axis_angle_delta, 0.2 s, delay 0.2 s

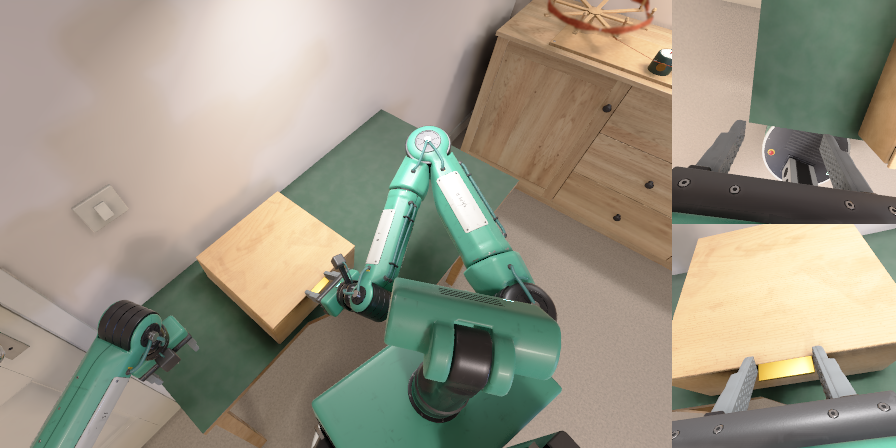R 422 -15 133, 74 19 -64, 24 -97 0, 60. L 414 344 203, 0 0 -100, 24 -97 0, 80. Base. Camera 29 182 1019, 48 -31 -82, -57 -82 -2

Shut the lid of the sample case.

right position: -0.3 -0.1 -0.7; rotation: -0.48 0.88 -0.01 0.6; gripper: 5.0
left position: 0.0 0.0 0.0
base: 0.0 0.0 0.0
